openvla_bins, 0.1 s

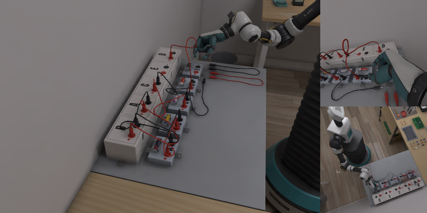R 174 -219 1271, -39 92 -9, -86 -32 40, 13, tips 15 27 124, 15 67 126, 6 44 74, -10 40 66, -21 39 59. Base. Camera 1576, -2 -78 -63

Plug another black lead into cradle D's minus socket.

128 129 127 131 128 126 36 128 128 128 128 128 128 128 128 128 128 128 128 128 128 128 128 128 128
